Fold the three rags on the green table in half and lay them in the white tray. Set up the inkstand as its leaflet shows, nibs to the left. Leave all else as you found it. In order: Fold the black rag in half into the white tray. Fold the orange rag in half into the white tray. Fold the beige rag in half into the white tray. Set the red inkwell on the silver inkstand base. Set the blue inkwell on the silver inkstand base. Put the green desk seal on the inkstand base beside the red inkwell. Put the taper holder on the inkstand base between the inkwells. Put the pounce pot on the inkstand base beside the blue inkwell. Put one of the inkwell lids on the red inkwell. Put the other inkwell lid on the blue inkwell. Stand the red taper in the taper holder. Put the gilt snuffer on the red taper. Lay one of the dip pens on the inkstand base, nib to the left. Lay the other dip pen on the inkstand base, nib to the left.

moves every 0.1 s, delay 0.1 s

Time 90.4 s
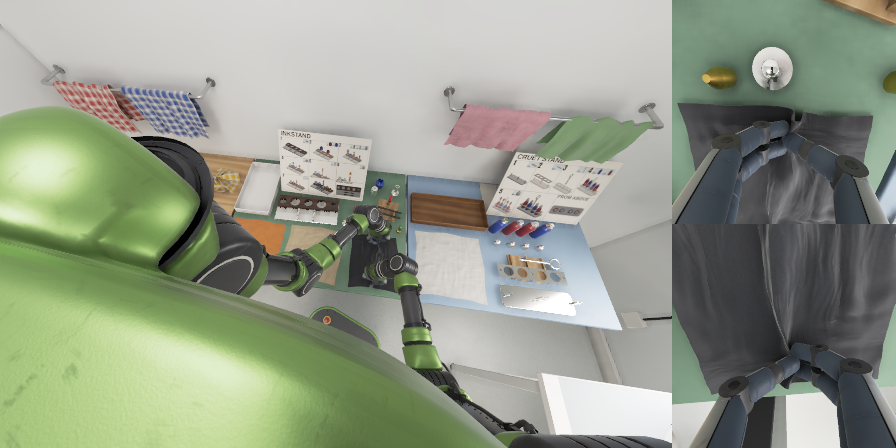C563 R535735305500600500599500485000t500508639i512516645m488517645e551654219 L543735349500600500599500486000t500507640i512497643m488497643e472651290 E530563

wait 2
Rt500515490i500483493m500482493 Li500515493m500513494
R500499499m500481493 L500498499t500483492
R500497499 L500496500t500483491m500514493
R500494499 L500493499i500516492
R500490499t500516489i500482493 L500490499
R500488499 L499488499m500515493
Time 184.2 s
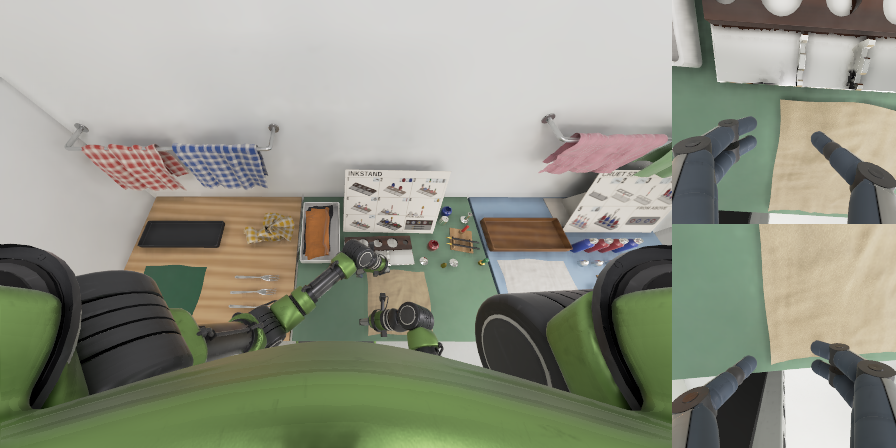C563 R534721262501600500600499499058t500461645i512537646m488537646e555631183 L532721308500600500600500499059t500538646i512463647m488463647e450654252 E500563

B500499500
B500491500
B501477500
B501463499
B502454499
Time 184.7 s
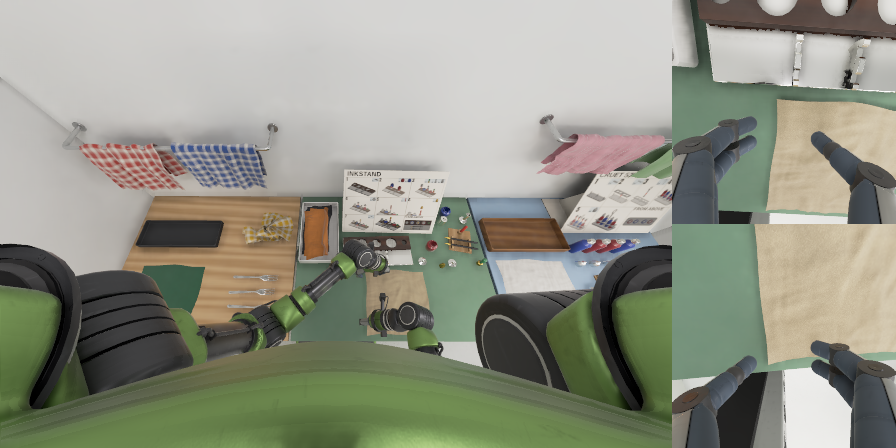C563 R536720262501600500600499499058t500461645i512537646m488537646e558631183 L534720308501600500600499499059t500538646i512463647m488463647e453654252 E500563

B502453499
B502459499
B501472499
hold
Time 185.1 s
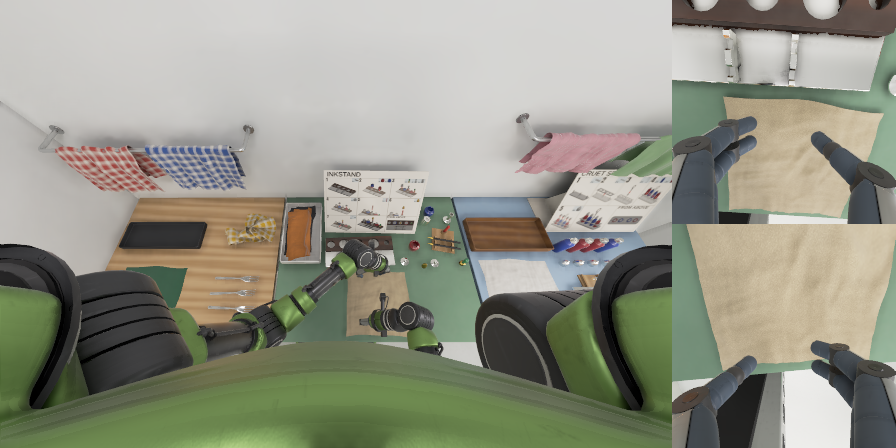C563 R533721262500600500600500499058t500461645i512537646m488537646e552631182 L531721308500600500600500499059t500538646i512463647m488463647e447653252 E500563

hold
hold
R496499500500500500500
hold
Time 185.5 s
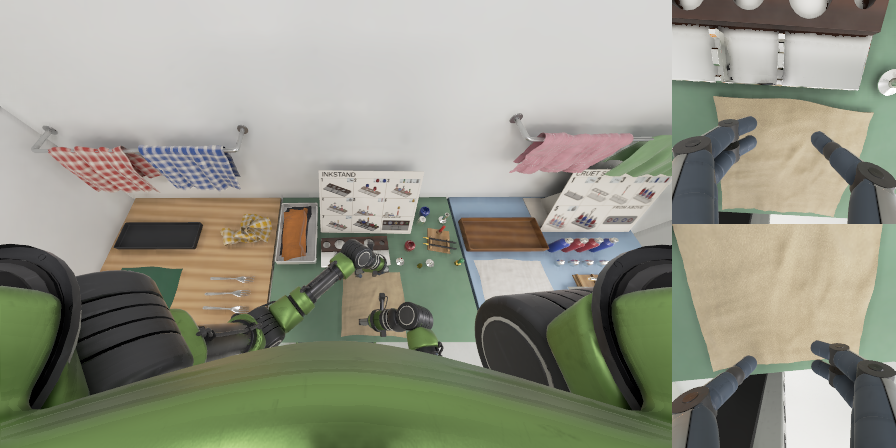C563 R534721262501600500600499499058t500461645i512537646m488537646e557631183 L532721308501600500600499499059t500538646i512463647m488463647e449654252 E500563

hold
hold
R501500499
hold
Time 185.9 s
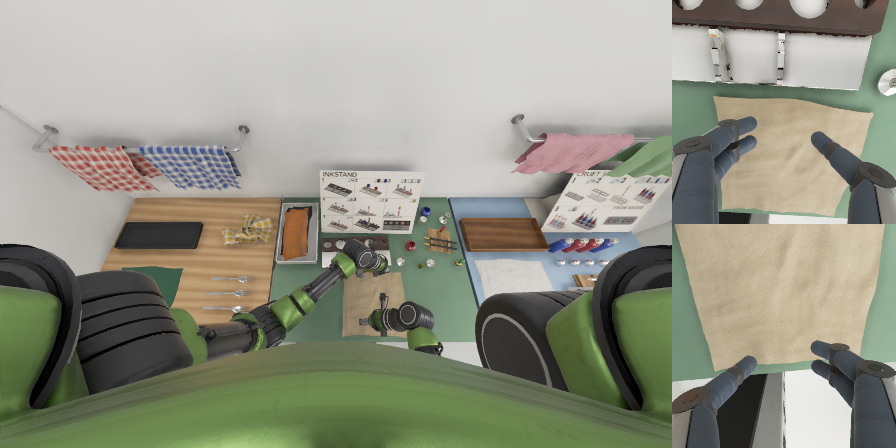C563 R534721262500600500600500499058t500461645i512537646m488537646e554631183 L532721308500600500600500499059t500538646i512463647m488463647e449654252 E500563

hold
hold
hold
hold
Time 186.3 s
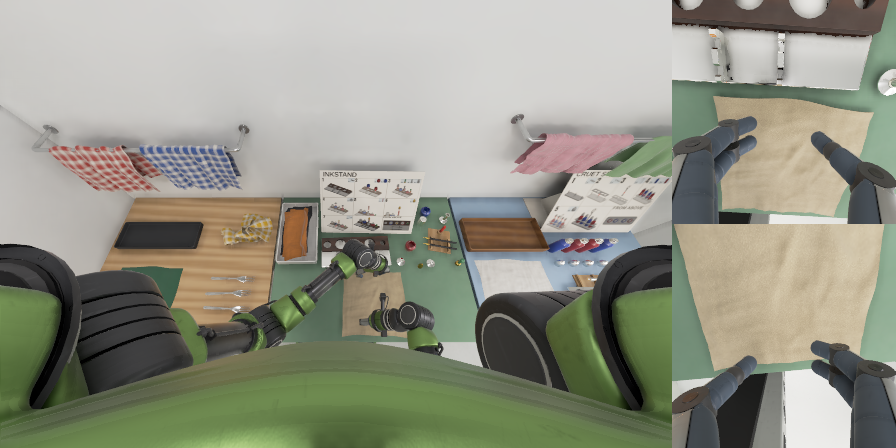C563 R535721262500600500600500499058t500461645i512537646m488537646e554631183 L532721308500600500600500499059t500538646i512463647m488463647e450654252 E500563

R500503499 L500503499
R499507499 L499507499
R498513498 L498513499
R498517498 L497517499
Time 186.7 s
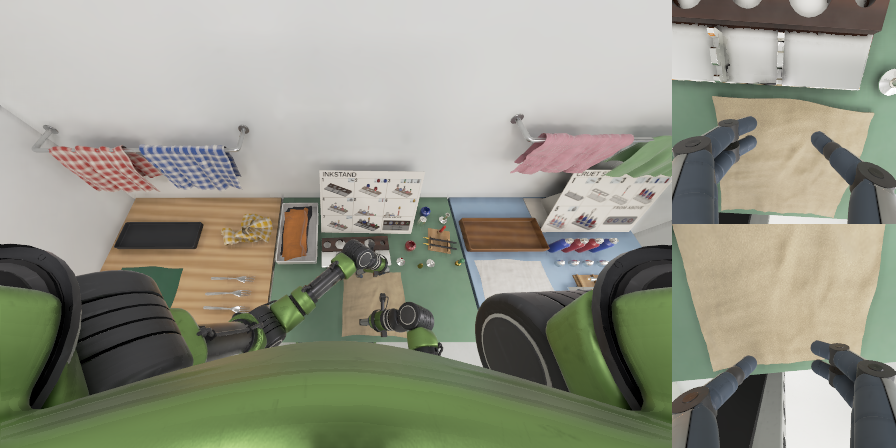C563 R534722262500600500600500499058t500461645i512537646m488537646e554631183 L532722308500600500600500499059t500538646i512463647m488463647e449654252 E500563

R498519498 L497519498
R498520498500499500500 L497520498
R498519498 L498519498
R499517498 L498517498
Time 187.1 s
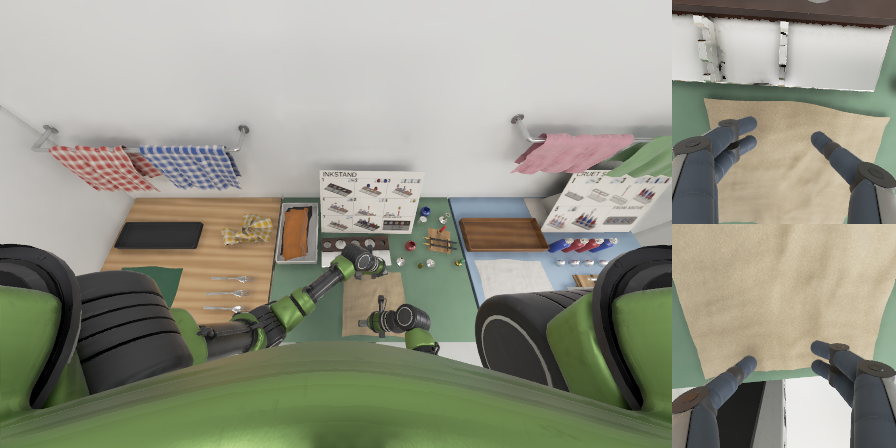C563 R534728261500600500600500499058t500461645i512537646m488537646e556632185 L531728307500600500600500499059t500538646i512463647m488463647e450654253 E500563

R499513499 L498513499
R499510499 L499509500
R499507499 L499507500
R499506500 L500506500
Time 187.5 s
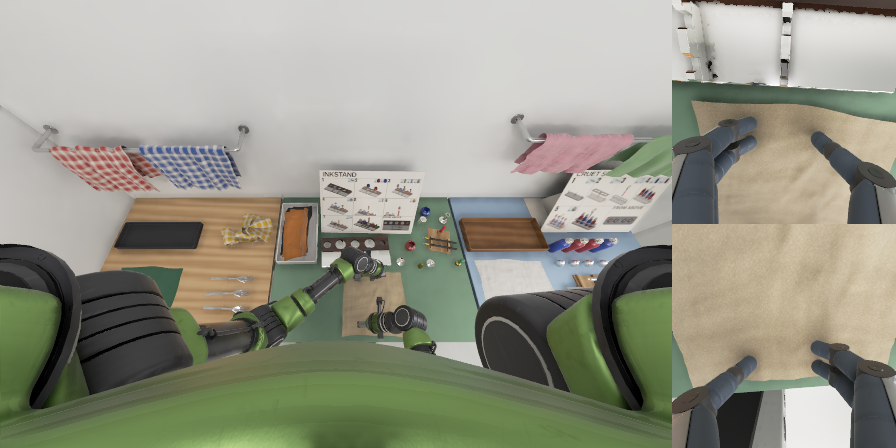C563 R534733261500600500600500499058t500461645i512537646m488537646e557634186 L531733307500600500600500499059t500538646i512463647m488463647e450653253 E500563

R499505500 L500505499
R499504500 L500504499
hold
hold
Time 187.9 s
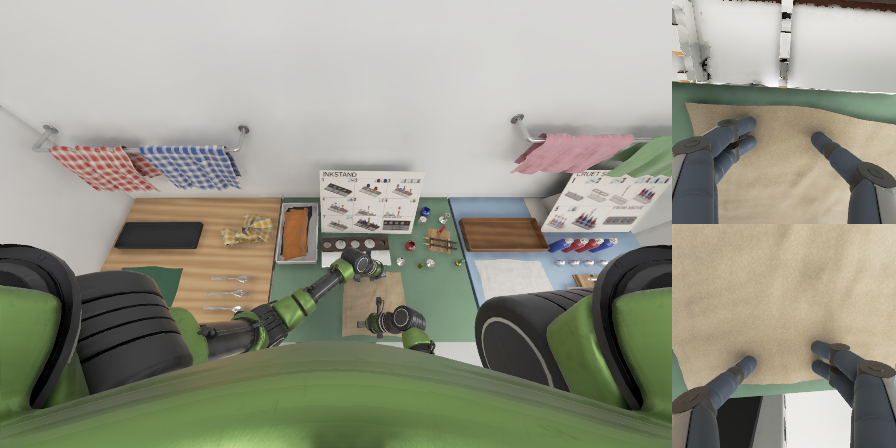C563 R533735261500600500600500499059t500461645i512537646m488538646e558634187 L531735307500600500600500499059t500538646i512462647m488462647e451653254 E500563

Rt500500501
Rm500500501 Li500501500
Ri500501501
Rt500504500i500496500m500496500 Lt500496500i500504500m500504500
Rt500505500i500495500m500495500 Lt500495500i500505500m500505500
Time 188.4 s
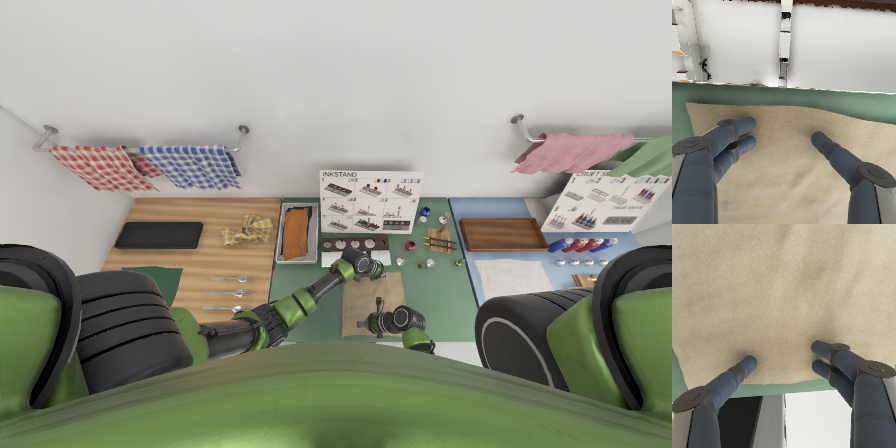C563 R533735261500600500600500499058t500462646i512538647m488538647e558634187 L531735307500600500600500499059t500538646i512462646m488462647e451653254 E500563

Lt500495500
Rt500501500i500495500 Lt500495500m500505500
Ri500495500m500495500 Lt500495500i500505500m500505500
Lt500495500m500505500
Ri500495500m500499500 Lt500494500i500501500m500500499
Ri500495500m500501500 Lt500494500i500499500
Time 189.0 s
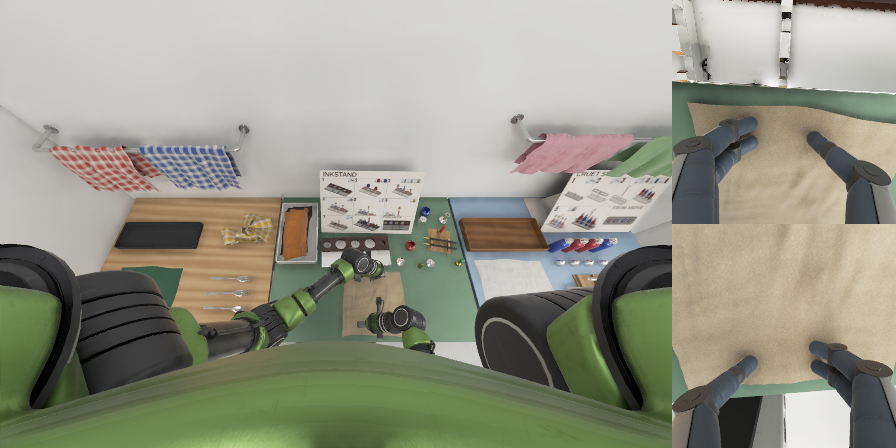C563 R533735261500600500600500499056t500462646i512535647m488536647e558634187 L531735307500600500600500499052t500533646i512464647m488465647e451653254 E500563

Lt500494500m500499500
Rt500501500 Lt500494499
Rt500505499i500496499m500496499 Lt500498499
Rt500517496i500487497m500487498 Lt500488496i500510499m500509499
Rt500528492i500478495m500478496 Lt500478492i500518497m500518497
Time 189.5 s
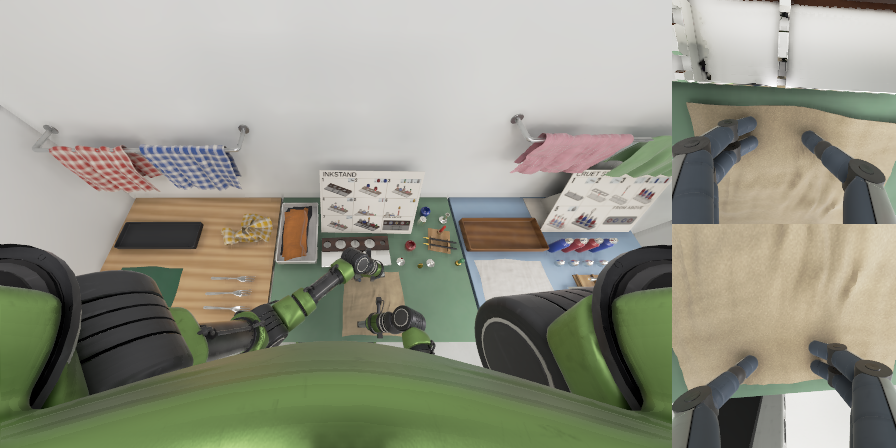C563 R533735261500600500600500499053t500464645i512534646m488535646e558634187 L531735307500600500600500499047t500528645i512463646m488465646e451653254 E500563

Rt500529490i500475494m500476495 Lt500472488i500525495m500525494
Rt500522492i500480495m500478494 Lt500478490i500524494m500521494
Rt500514495i500485496m500484495 Lt500511507i500497502m500496503
Rt500488509i500506505m500505505 Lt500513511i500497505m500495505
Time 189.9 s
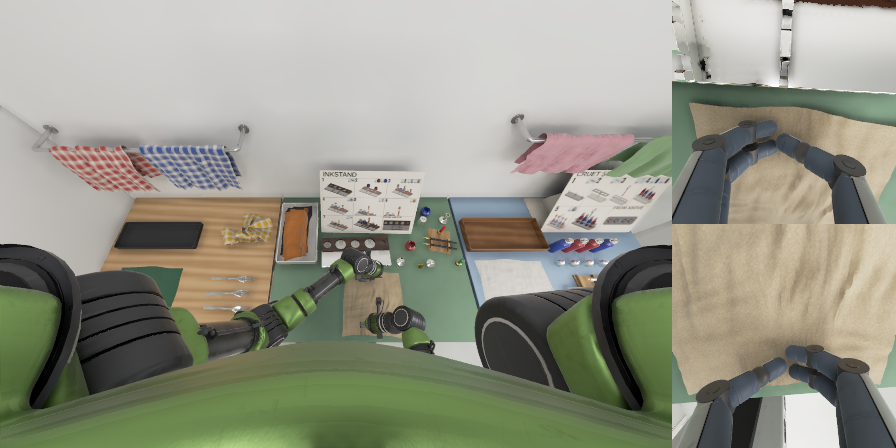C563 R533735261500600500600500499000t500496635i512508640m488509641e558635187 L531735307500600500600500499000t500500634i512486642m488488641e451653253 E500563

Rt500487511i500507507m500508507 L499500500m500496504
Rt500490508i500505505m500505505 Lt500501503i500501502m500501502
Rt500499502i500500502m500500502 Lt500497501i500503501m500503501
Rt500502501i500497501m500498501 Lt500496500i500504500m500504500
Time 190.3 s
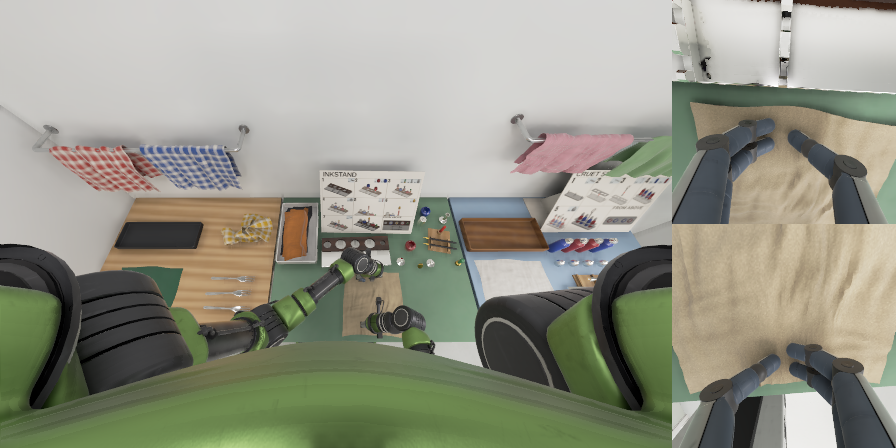C563 R533735261500600500600500499007t500488644i512511646m488512646e558634188 L531735307500600500600500499013t500513645i512482646m488483646e451653254 E500563

R500500500t500502501i500497501m500497501 L500500500t500495500i500505500m500505500
Rt500503501i500496501m500496501 Lt500499500i500506500m500505500
Rt500505500i500495500m500495500 Li500501500m500505500
Rt500505500i500494500m500494500 Lm500505500
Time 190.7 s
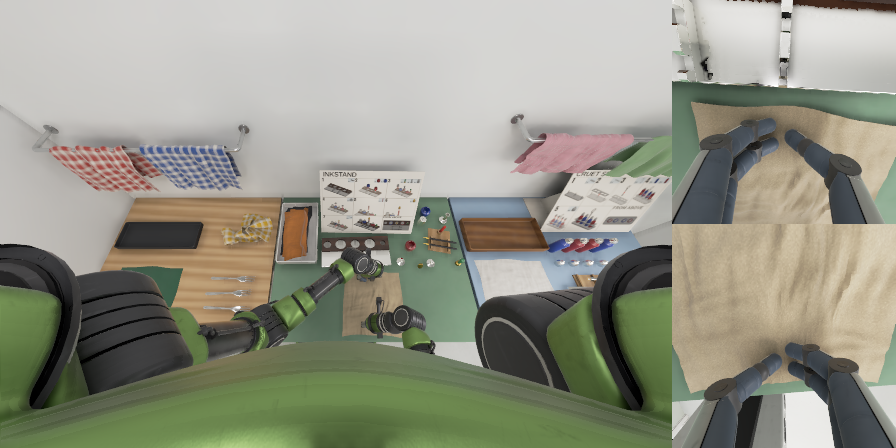C563 R533734261500600500600500499003t500490646i512510647m488511647e557634187 L531734307500600500600500499007t500510646i512483647m488488647e451653254 E500563

Rt500505500i500498499m500493499 L500501500m500505500
Rt500505500i500498499m500494499 Lm500505500
R498501500t500505500m500494500 L499500500m500505500
R498498500t500510495i500489496m500492496 L499497500m500506500
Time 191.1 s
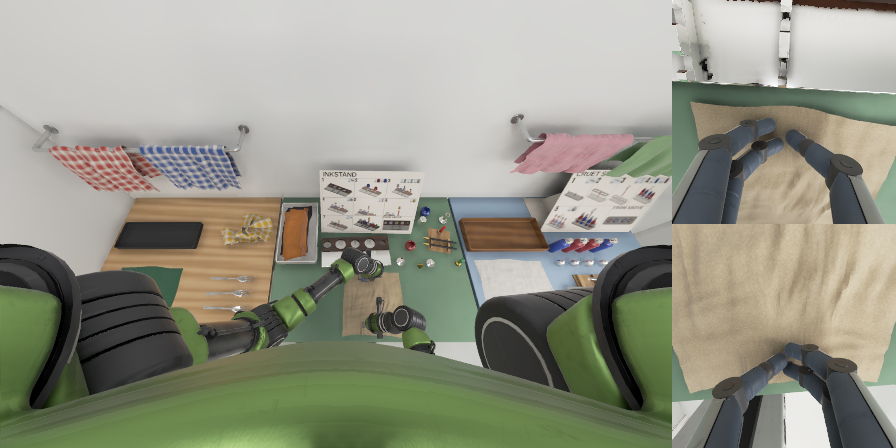C563 R534734261500600500600500499000t500495646i512509647m488505647e557634187 L531734307500600500600500499005t500510646i512482647m488494647e451653254 E500563

R498495500t500520488i500480491m500483491 L498494500t500498499i500502499m500504499
Rt500527481i500475487m500476486 Lt500487494i500511496m500509495
Rt500525483i500478488 Lt500477488i500519493m500515491
Rt500523484m500479488 Lt500474484i500521491m500519489
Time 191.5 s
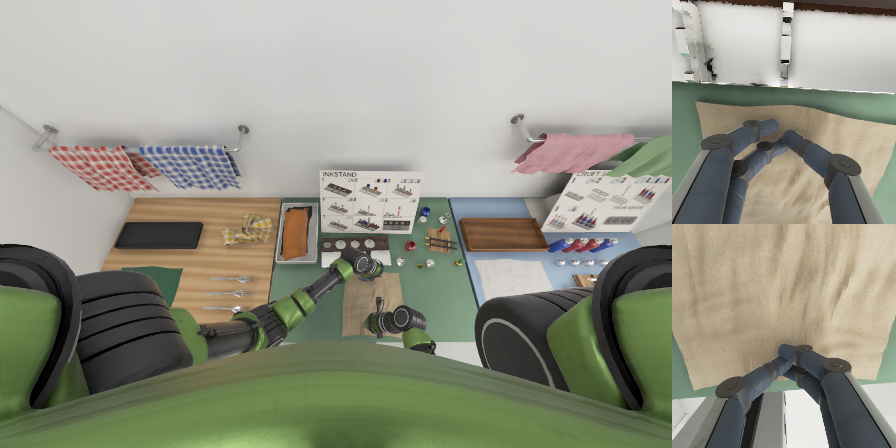C563 R533733261500600500600500499000t500502643i512501645m488501645e558634187 L531733307500600500600500499000t500505643i512489645m488499645e450653253 E500563

Rt500521485 Lm500519489
Rt500499501i500499500m500499500 Lt500482488
Rt500499500i500498500m500499499
Rt500499500i500499500m500499499 Lt500483489m500517490
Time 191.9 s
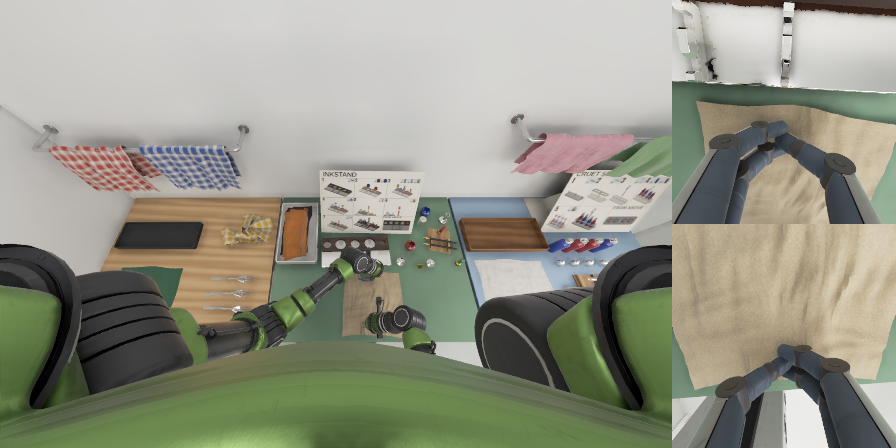C563 R533733261500600500600500499000t500499644i512502646m488502646e558634187 L531733307500600500600500499000t500499641i512495643m488501645e450653253 E500563

Rt500496501i500502500m500503500 Lt500488492i500507497m500511493
Rt500479504i500519503m500520503 Lt500511502i500488503m500489502
Rt500458503i500536503m500540503 Lt500536506i500464505m500461504
Rt500456501i500538501m500543500 Lt500550505i500457504m500455504
Rt500469498i500528499 Lt500540502i500466501m500465501
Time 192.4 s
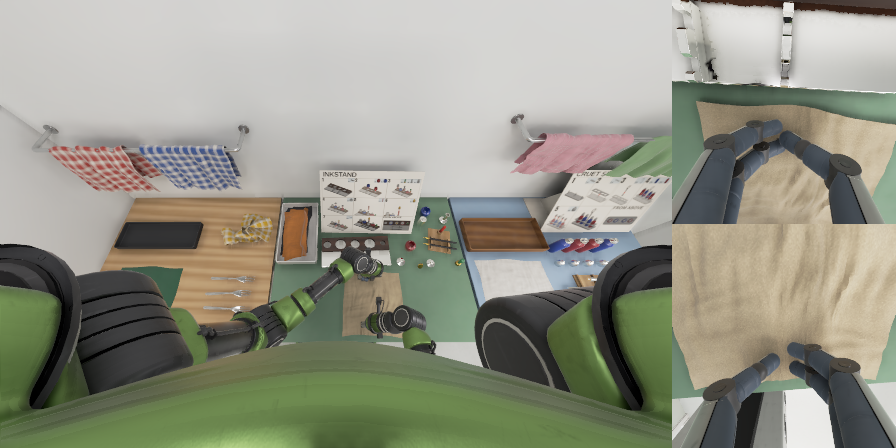C563 R533733261500600500600500499023t500479647i512519649m488520649e558634187 L531733307500600500600500499008t500511643i512483646m488489647e450653253 E500563

Ri500519498m500516498 Lt500522499m500478498
Ri500510498m500507499
Rt500499499m500502499 Lt500503499
Lm500498499
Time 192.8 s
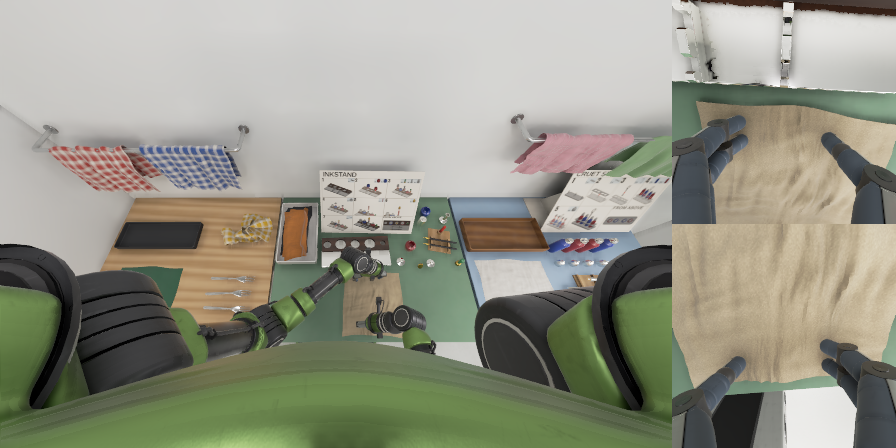C563 R533733261500600500600500499083t500449646i512549648m488550647e558634187 L531733307500600500600500499083t500551646i512450647m488451648e450653253 E500563

Li500500499m500500499
hold
hold
Rt500500501
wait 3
R500502500 L500501500
R500503500 L500503500
R499504500 L500504500
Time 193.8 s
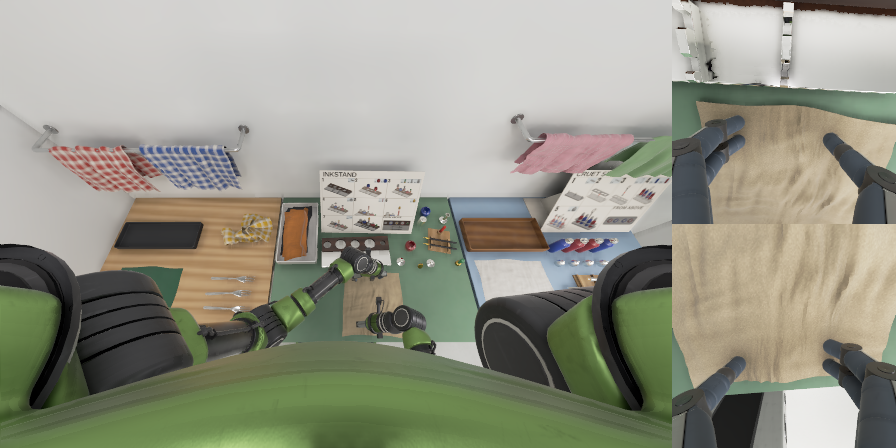C563 R533733261500600500600500499084t500449646i512550647m488550646e558634187 L531733307500600500600500499085t500552645i512450646m488450646e450653253 E500563

R499504499 L499504499
R499504499 L499504499
R500503499
R500503499 L500502500
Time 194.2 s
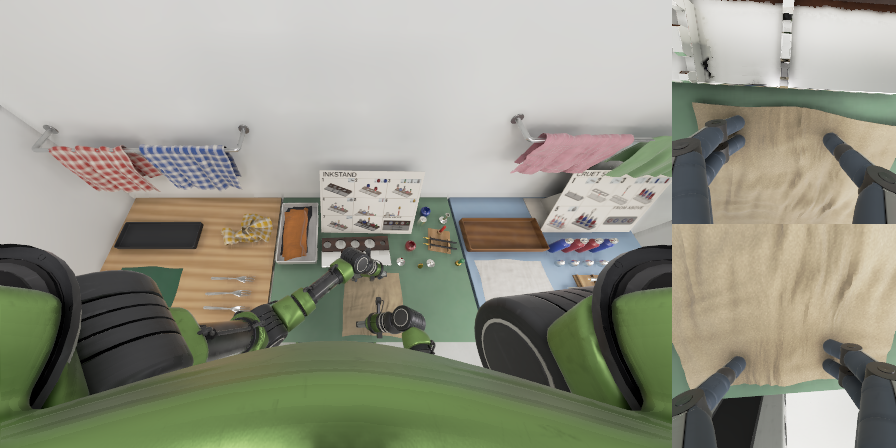C563 R533735261500600500600500499084t500449646i512550647m488550646e558634187 L531734307500600500600500499085t500552645i512450646m488450646e451653253 E500563

hold
hold
Rt500500499m500501500 Li500500501
Li500501501
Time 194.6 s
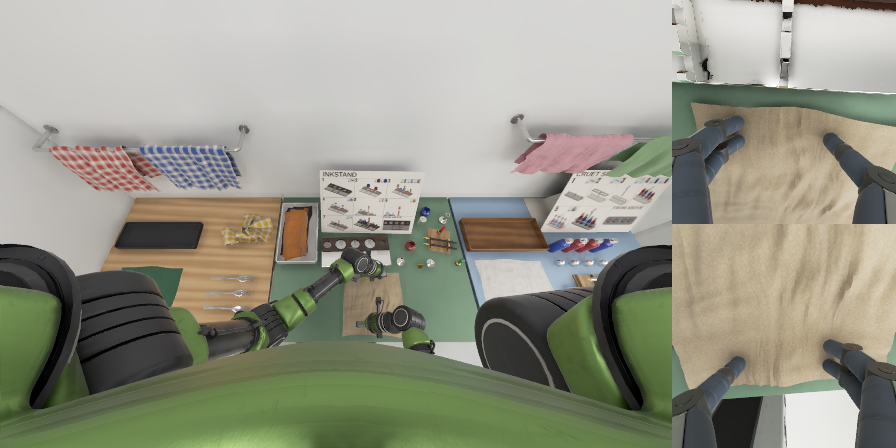C563 R533735261500600500600500499084t500449646i512550646m488550646e558635188 L531735307500600500600500499085t500552645i512449646m488449646e451653254 E500563

hold
Rt500501500i500499500m500499500 Lt500494500i500506500m500506500
Rt500513500i500491500m500490500 Li500505500
Rt500525498i500481499m500481499 Li500505500
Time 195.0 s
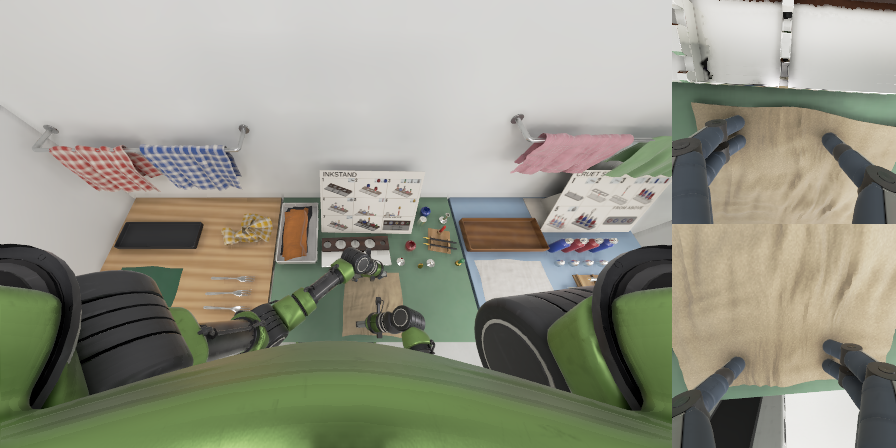C563 R533735261501600500600499499084t500448645i512550646m488549646e559635188 L531735307500600500600500499081t500549645i512450646m488452646e451653254 E500563

Rt500535494i500473497m500472497 Lt500493500i500507500m500506500
Rt500529494i500475497m500475497 Lt500485499i500514500m500512500
Rt500516497i500482498m500481498 Lt500481498i500518499m500516499
R499501500t500503501m500490500 Lt500487499i500514500m500513500
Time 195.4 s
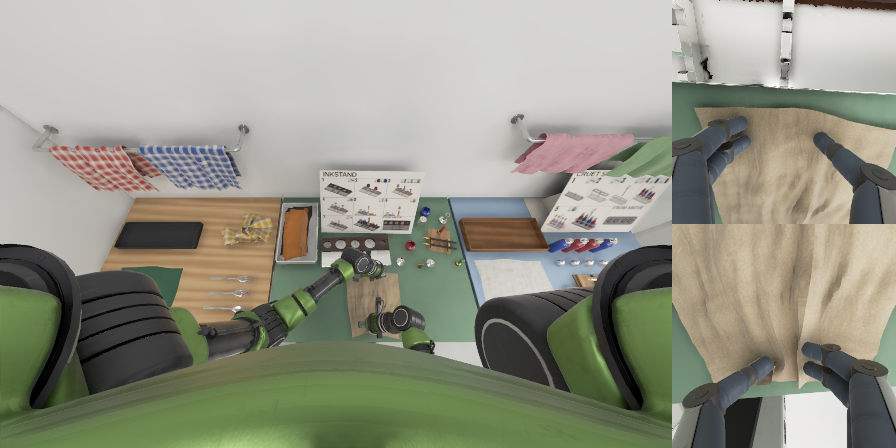C563 R533735261500600500600500499026t500482640i512524644m488526644e558635188 L531735307500600500600500499064t500538645i512455646m488458646e451653254 E500563

Rt500497503i500497501m500494501 Li500512500m500510500
Rt500496503i500500502m500496501 Lt500498500i500509500
Rt500496503i500501502m500497501 Lt500499501
Ri500501501 Lt500500501
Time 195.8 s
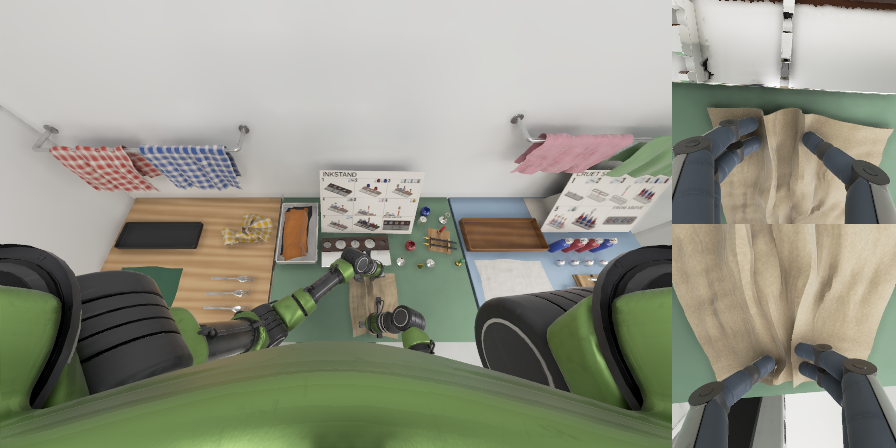C563 R533735261501600500600499499024t500480643i512520645m488523645e558635188 L531735307500600500600500499044t500528644i512464646m488469646e451653254 E500563

Rt500498501i500502501 Lt500501501i500505500
Rt500498501
Rm500498501
Rt500494501i500505501m500502501 Lt500503500i500502500m500499500
Rt500486501i500513501m500510501 Lt500508501i500498501m500495501
Rt500481501i500518501m500516501 Lt500512500i500496500m500491500
Rt500482501i500517501m500517501 Lt500510500i500495500m500491500
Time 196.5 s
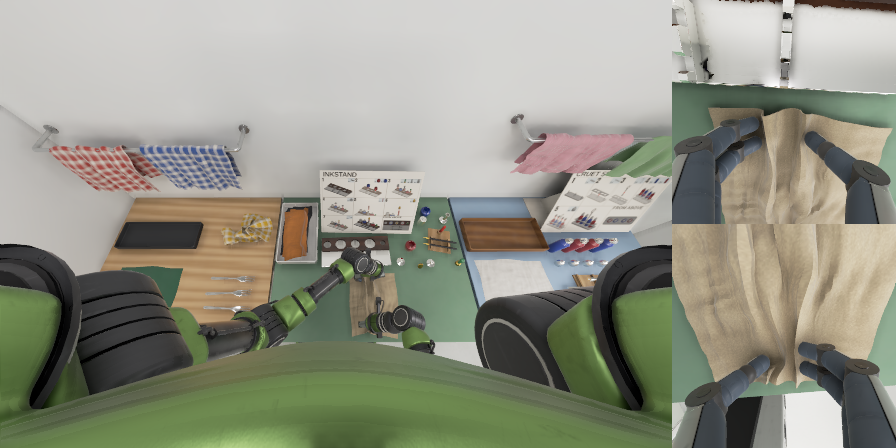C563 R533735261500600500600500499034t500473645i512525646m488525646e558635188 L531735307500600500600500499050t500533645i512465646m488468647e451653254 E500563

Rt500485501i500516501m500517501 Li500495500m500492500
Rt500488500i500514500m500516500 Li500495500m500493500
Rt500491500i500513500m500514500 Li500495500
Ri500511500m500512500 Li500495501
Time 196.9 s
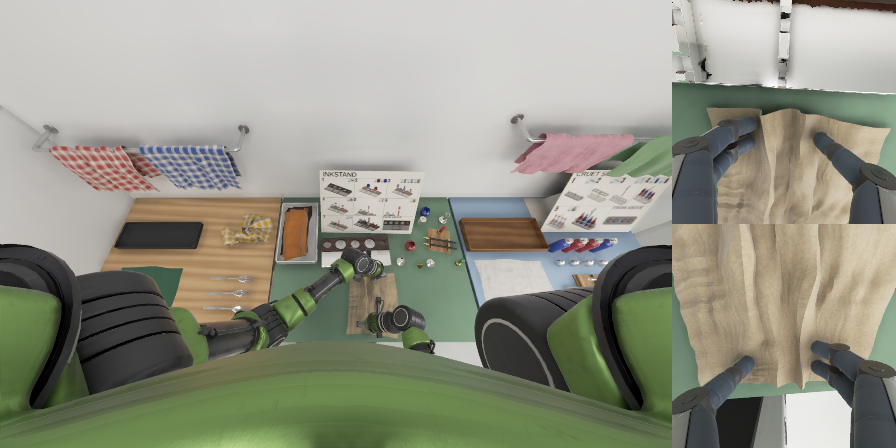C563 R533735261500600500600500499063t500458645i512538646m488538646e558635188 L531735307500600500600500499062t500541645i512462646m488461646e451653254 E500563

Li500495501m500496500
Rt500503500i500498501m500498501 Li500495501
Rt500514499i500488500m500488500 L498502499m500498501
Rt500524496i500480498m500480498 Li500495501m500500501
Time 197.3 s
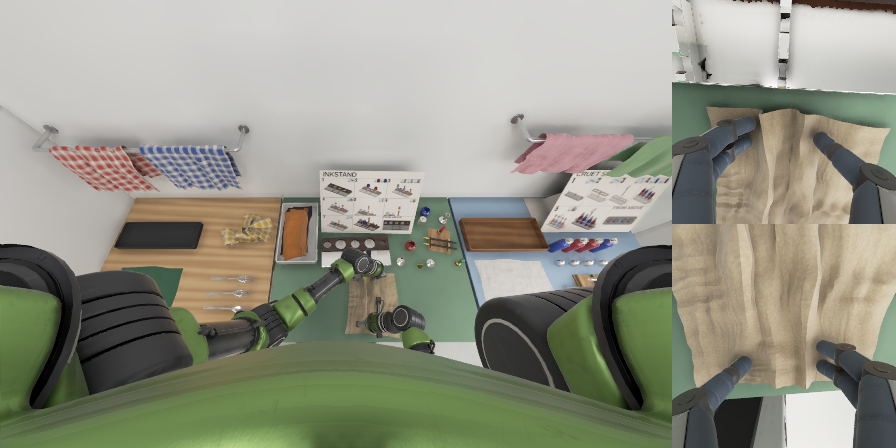C563 R533735261500600500600500499068t500457645i512542646m488542646e558635188 L531735307500600500600500499064t500541645i512461646m488457646e451653254 E500563

Rt500526494i500477496m500477496 Lm500502500
Rt500517496i500481497m500480497 Li500495501m500503500
Rt500505500i500490499m500488499
Rt500499502i500496501m500495501 Li500494501m500504500
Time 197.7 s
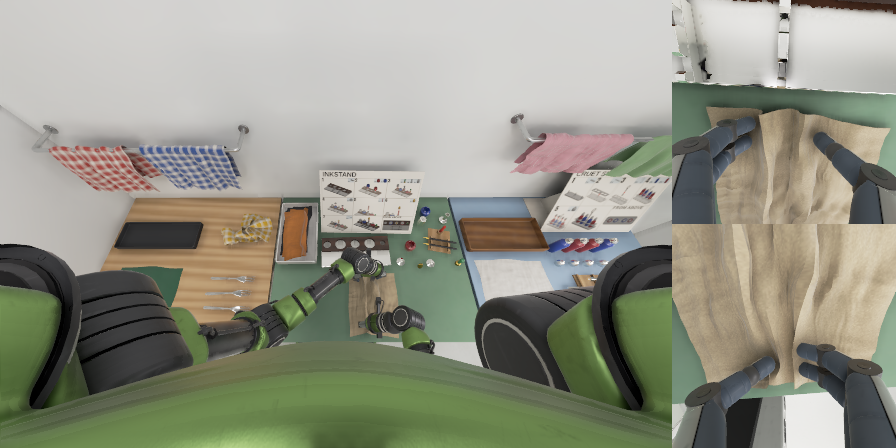C563 R533735261500600500600500499020t500483640i512520643m488521643e558635188 L531735307500600500600500499064t500541645i512461647m488458647e451653254 E500563

Rt500497503i500499502m500499502
Rt500497503i500500502
Rt500497502i500501501m500500501 Lm500503500
Ri500501501m500500501 Li500493501
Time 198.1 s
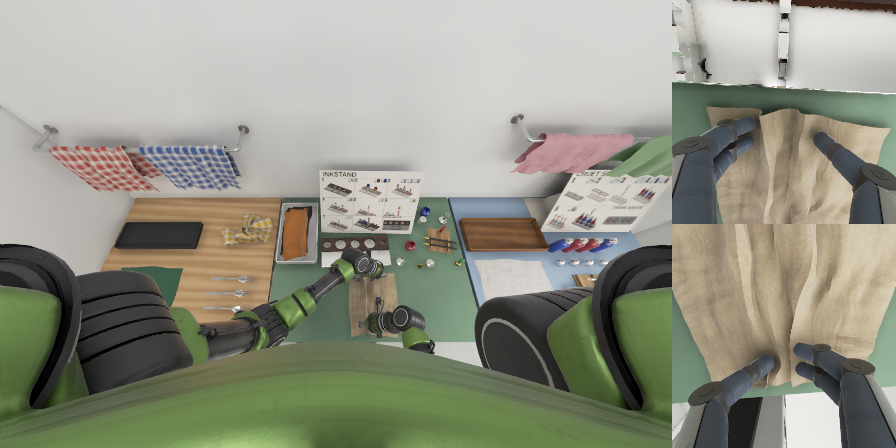C563 R533735261500600500600500499022t500480644i512519645m488519645e558635188 L531735307500600500600500499063t500541645i512461647m488460647e451653254 E500563

hold
Rt500498501i500502501m500501501 Lt500495501i500502501m500506500
Rt500494501i500506501m500506501 Li500504500m500505500
Rt500488501i500513501m500512501 Lt500498500i500502500m500502500
Rt500487501i500515501m500515501 Lt500486497i500513498m500511498
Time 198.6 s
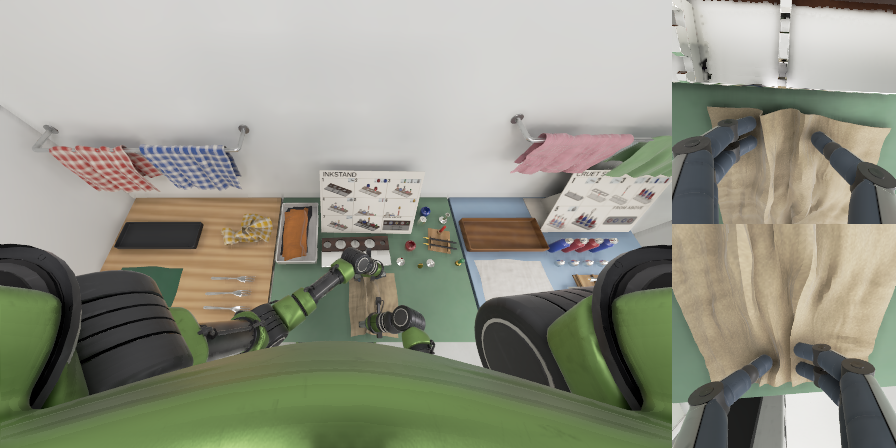C563 R533735261500600500600500499024t500478644i512519645m488520645e558635188 L531735307500600500600500499057t500538646i512462647m488464647e451653254 E500563

Rt500488501i500515501m500515501 Lt500475493i500521496m500519496
Rt500490500i500513501m500513501 Lt500476493i500522496m500520496
Rt500492500i500512501m500511501 Lt500487497m500512498
Ri500510501m500510501 Lt500498501i500506500m500505500
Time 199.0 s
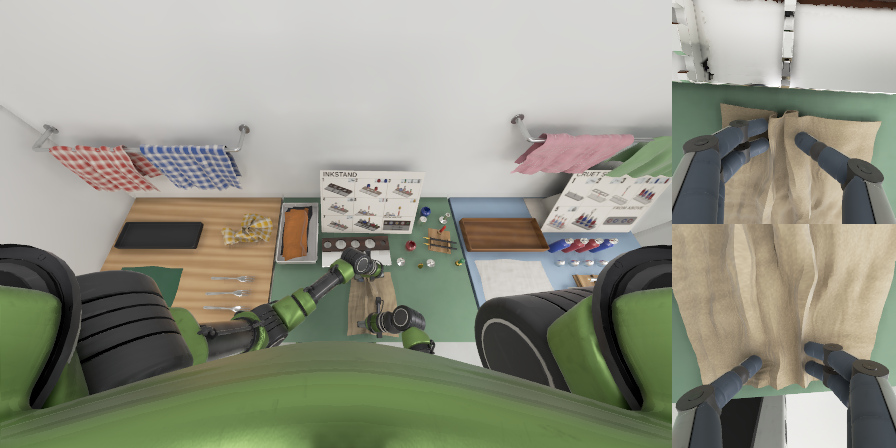C563 R533735261500600500600500499048t500466645i512531646m488531645e559635188 L531735307500600500600500499020t500516640i512479644m488480644e451653254 E500563

Rt500500501i500509502m500510502 Lt500503504i500501502m500500502
Rt500503500i500501501m500502501 Lt500504503i500499502
Rt500510499i500494500m500494500 Lt500503503
Rt500516497i500488499m500488499 Li500499501m500499501
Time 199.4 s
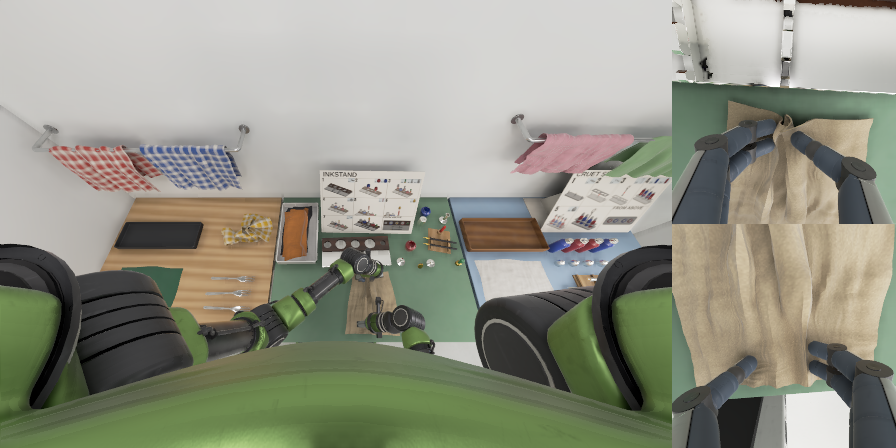C563 R533735261500600500600500499054t500462645i512534646m488534646e559635188 L531735307500600500600500499016t500516643i512484644m488483645e451653254 E500563

Rt500514497i500488498m500488498 Lt500502501
Rt500506499i500490499m500490499 Li500499501
Ri500494500
Rt500498502m500495501 Lt500501501i500499501m500499501
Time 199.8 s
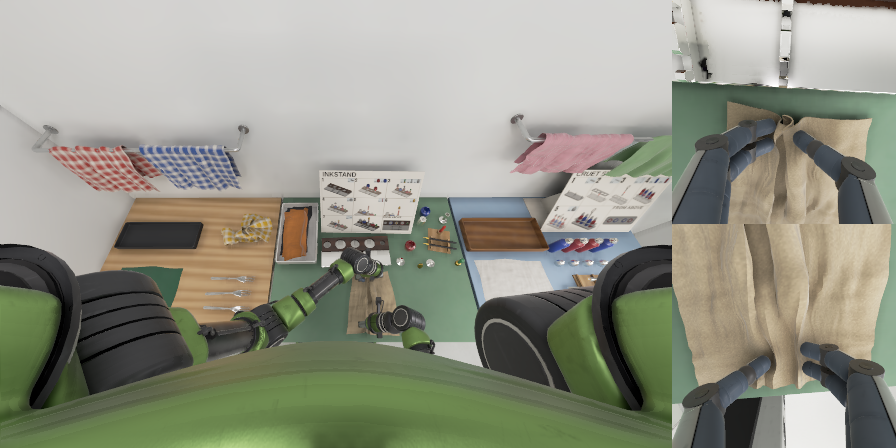C563 R533735261501600500600499500031t500477643i512525645m488527645e558635188 L531735307500600500600500499019t500519644i512483645m488482645e451653254 E500563

Rt500497502i500499501m500496501
Lt500502501i500497501m500498501
Lt500512501i500488502m500488502
Rt500499500 Lt500524501i500476502m500476502
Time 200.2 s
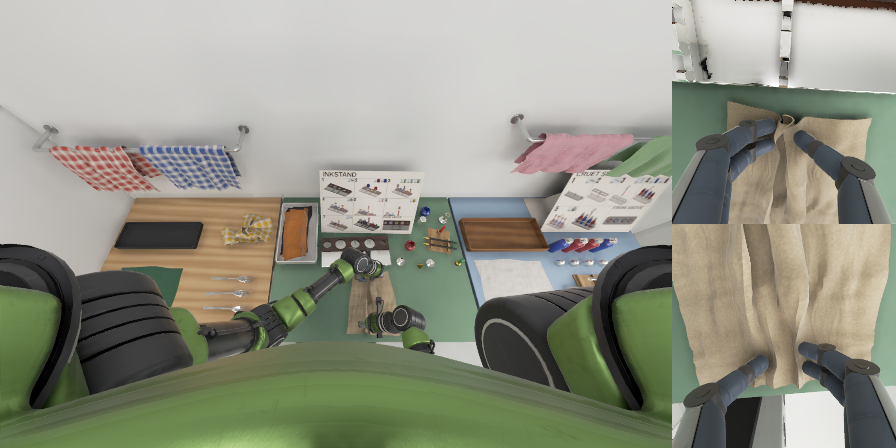C563 R533735261501600500600499499034t500474645i512524646m488527646e558635188 L531735307500600500600500499020t500520645i512482646m488482646e451653254 E500563

Rm500497500 Lt500527500i500471501m500472501
Rt500498500i500500501 Lt500520499i500473500m500473500
Lt500510499i500477498m500477498
Li500482498m500482498
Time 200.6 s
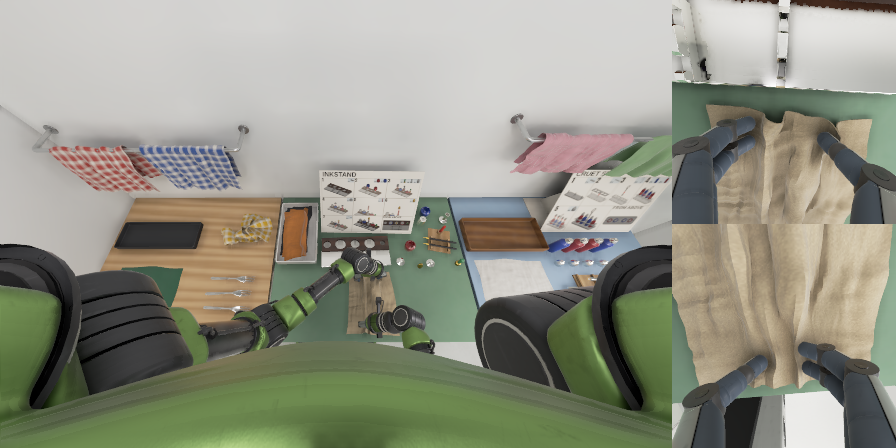C563 R533735261501600500600499499035t500473645i512524646m488527646e558635188 L531735307500600500600500499072t500547645i512458647m488458647e451653254 E500563

Lt500501500i500487499m500487498
hold
Lt500499500m500499500
Lt500491500i500509501m500510502
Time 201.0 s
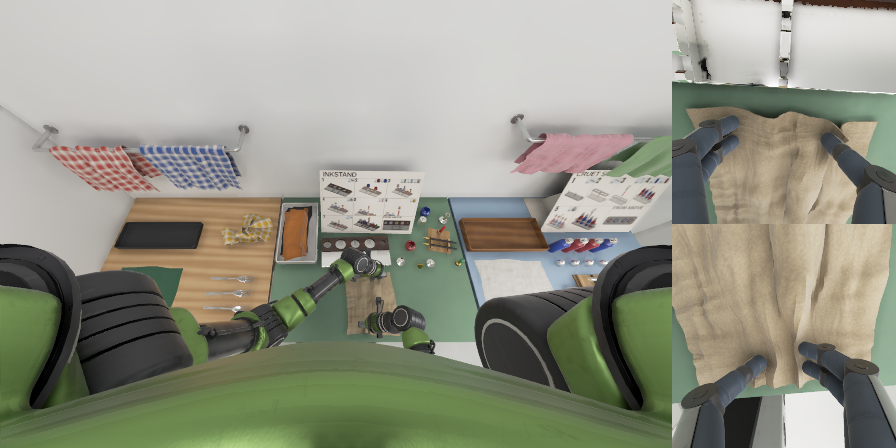C563 R533735261501600500600499499036t500472645i512524646m488527646e559634188 L531735307500600500600500499088t500549645i512445645m488443645e451653254 E500563

Lt500482499i500517501m500518502
Lt500475497i500524500m500523500
Lt500482497
Lt500492499i500515499
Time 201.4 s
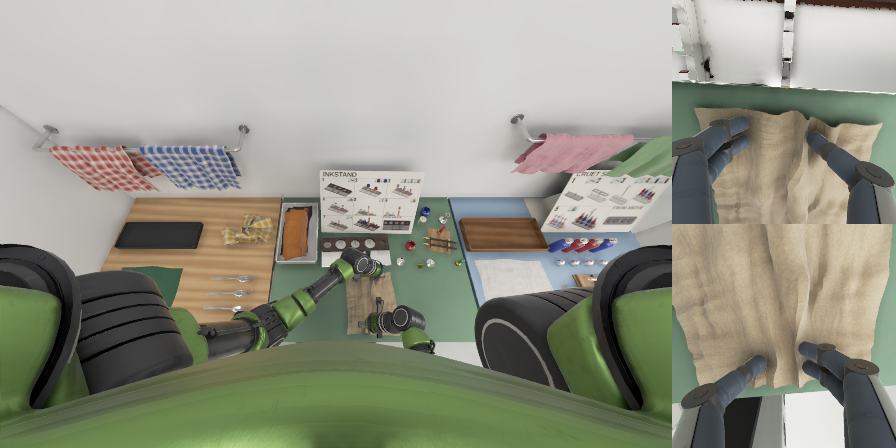C563 R534735261501600500600499499036t500472645i512524647m488527646e559634188 L531735307500600500600500499054t500529644i512457646m488458646e451653254 E500563

Lt500498501i500512500m500509500
Lt500500501m500505500
Lt500501501i500509500
Lm500501500
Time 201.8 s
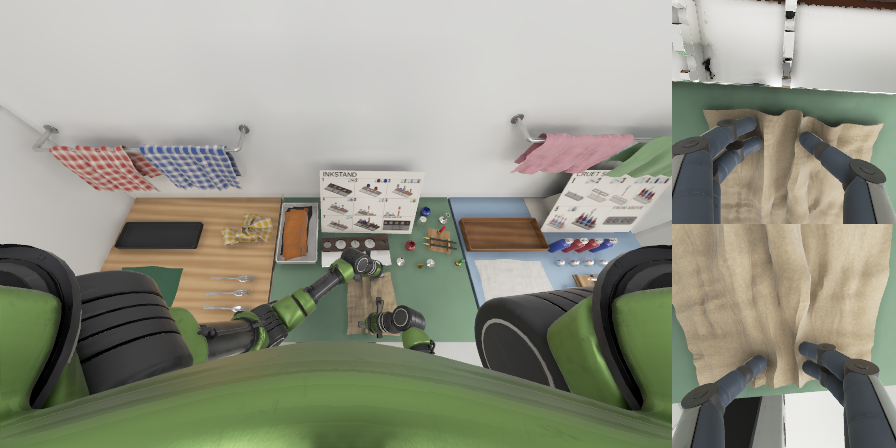C563 R534735261501600500600499499036t500472645i512524647m488527646e559634188 L531735307499600500600501499043t500526644i512462646m488470646e451653254 E500563

Rt500497501i500502501m500499501 Lt500504502i500506501m500498501
Rt500483504i500518504m500515504 L503501500t500518505i500493504m500484504
Rt500463503i500539503m500531503 L505502500t500538504i500474503m500471503
R499503499500500501500t500460500i500547500m500545499 L505503500500500499500t500542500i500467499m500461499
R501505499t500467496i500548495m500546495 L503505500t500536496i500467496m500466496
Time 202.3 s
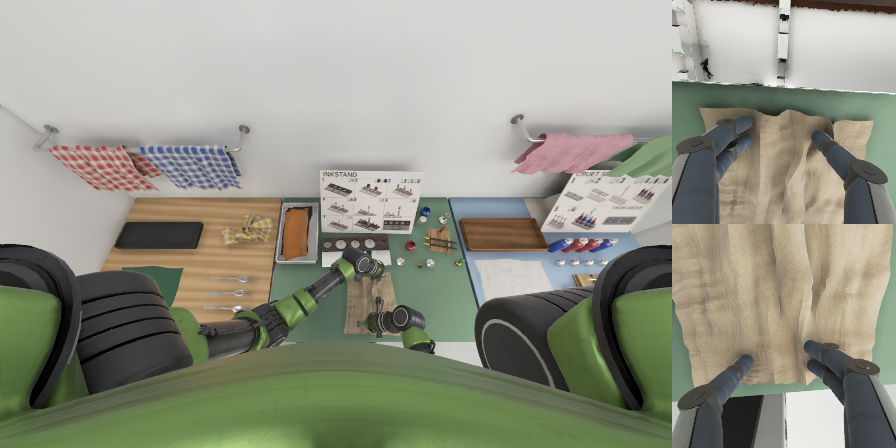C563 R533734262500600500600500499070t500448650i512533650m488539650e560634188 L533734308500600501600500499080t500549650i512453650m488450650e452653254 E500563

Rt500482495i500550490m500537491 Lt500524493i500466492m500482496
Rt500493498i500552486m500511497 Lt500512496i500471491m500495499
Rt500499500i500540483m500498501 Lt500504499i500480492
Ri500522487m500493503 Li500498498
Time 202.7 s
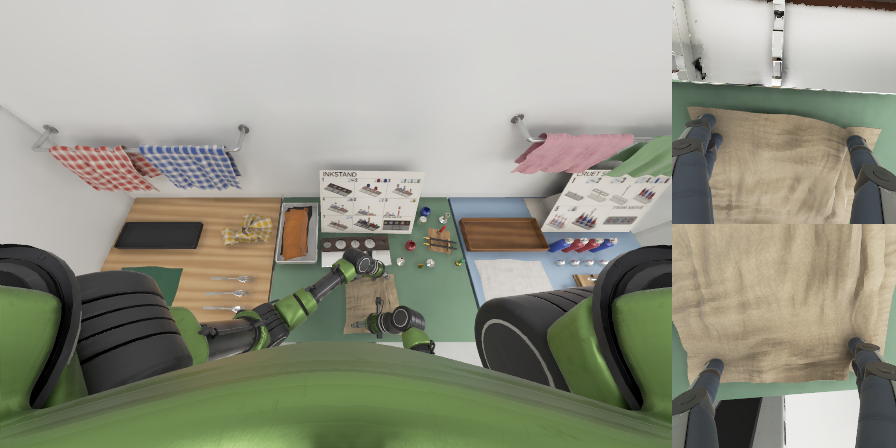C563 R533735261500600500600500500126t500424645i512582643m488580644e559634187 L532735307500600500600500499126t500579644i512417643m488425646e452653254 E500563

Ri500509493m500494502 Lt500498501i500509504m500502500
Ri500486508m500494502 Lt500497501i500511505
Ri500481510m500494502 Li500507503
Rt500501500i500484507m500494502 Lt500497501
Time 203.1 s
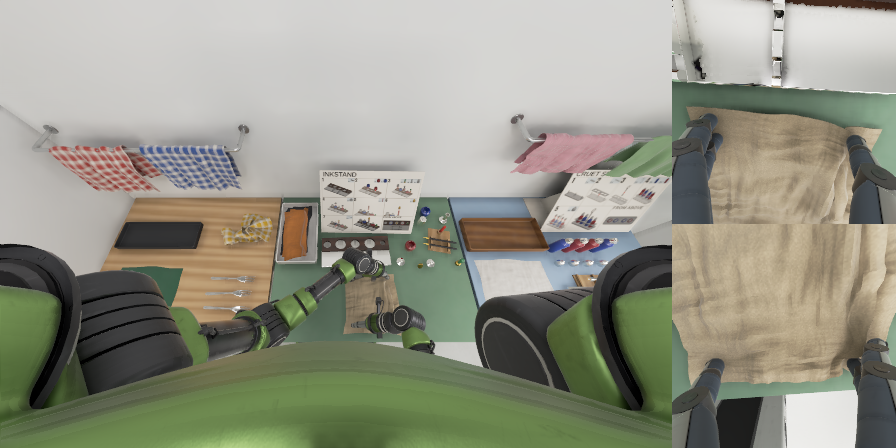C563 R533735261500600500600500499126t500424645i512586642m488576646e558635188 L532735307500600500600500499126t500578644i512423646m488425646e452653254 E500563

Ri500491503 Lt500497501i500503501m500502501
Ri500495501m500495502 Lt500497501i500503501
Ri500496501m500495502 Lt500497501i500503501
Lt500497502i500503501
Rt500502501i500497501 Li500503501
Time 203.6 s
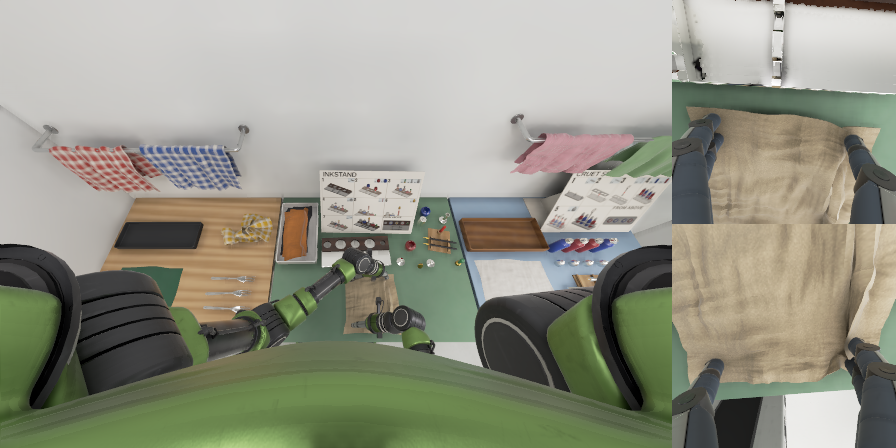C563 R533735261500600500600500499126t500424645i512575646m488574646e558635188 L532735307500600500600500499126t500576645i512425646m488426646e452653254 E500563

Ri500497501m500495502 Lt500497501i500503501
Lt500497501i500503501
R499499500 L500500500t500497501i500503501
R499494500t500502501i500497501 L500494499m500501501
R499490500i500497501 L499490499t500497501
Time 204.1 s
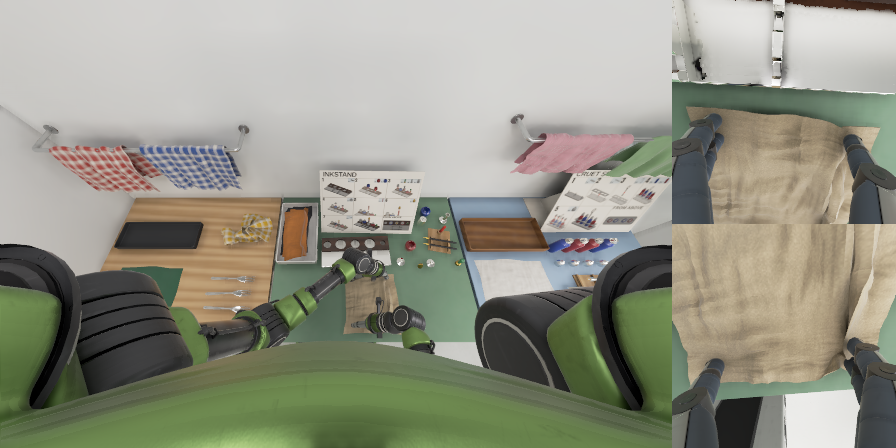C563 R533735261500600500600500499126t500425645i512573646m488573647e558634188 L532735307500600500600500499126t500575646i512426646m488426647e452653254 E500563

Ri500500501m500498501 L499491499i500501500
R499495499t500499500i500502500m500503499 Lt500501500i500499500m500499500
Lt500502499i500498499
Rm500503499 Lt500502499
